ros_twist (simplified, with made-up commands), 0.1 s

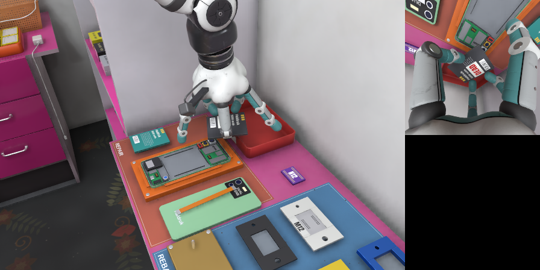R 659 163 69, 13 12 -98, 26 95 15, 54, tips 0 -36 138, 89 -29 145, 20 28 138, -21 29 138, -95 -31 143. Base. Camera 476 -384 491, 18 76 -62, 96 -29 -7

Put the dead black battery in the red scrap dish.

twist: {linear: {x: 0.169, y: 0.041, z: -0.018}, angular: {x: 0.39, y: -0.13, z: -0.79}}
gripper: {position: 0.040}
thumb: {thumb_x: 0.000, thumb_y: 0.008, thumb_z: -0.009}
index: {index_x: 0.000, index_y: 0.000, index_z: 0.000}
middle: {middle_x: 0.000, middle_y: 0.000, middle_z: 0.000}
ring: {ring_x: 0.000, ring_y: 0.000, ring_z: 0.000}
little: {little_x: 0.000, little_y: 0.000, little_z: 0.000}
cmd_vel: {linear: {x: 0.000, y: 0.000}, angular: {z: 0.00}}
